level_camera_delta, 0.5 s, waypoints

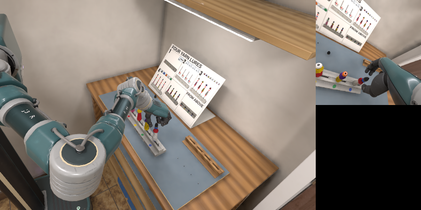R 51 588 557, 3 100 -3, 95 -2 32, 33, tips 15 22 125, 24 71 125, 6 71 125, -10 41 63, -22 40 57. Camera 750, 6 66 75, 100 -10 0

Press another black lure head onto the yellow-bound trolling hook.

R503486589500489501499t500500500i500500500m500501500r500499503l501499503
